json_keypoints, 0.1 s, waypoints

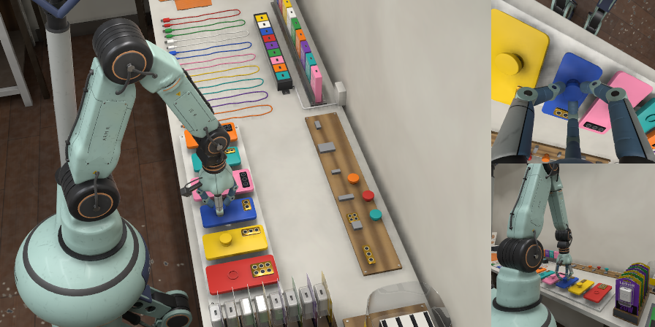R 262 65 75, 0 0 -100, 6 100 0, 26, tips 0 -22 147, 18 10 146, -18 10 147. Base. Camera 205 -1138 1458, 8 69 -72, 98 -17 -6
{"arm": {"points": [262.7, 65.1, 195.0, 260.9, 41.5, 75.1, 263.8, 87.7, 74.9], "thumb": [0.0, -21.8, 146.5], "index": [18.1, 10.2, 146.5], "middle": [-18.0, 10.3, 146.6]}, "base": [0.0, 0.0, 0.000]}

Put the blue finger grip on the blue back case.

{"arm": {"points": [262.7, 65.1, 189.0, 261.4, 48.9, 69.0, 263.3, 80.3, 68.9], "thumb": [0.0, -15.7, 144.0], "index": [9.8, 4.6, 142.5], "middle": [-8.7, 4.7, 142.4]}}
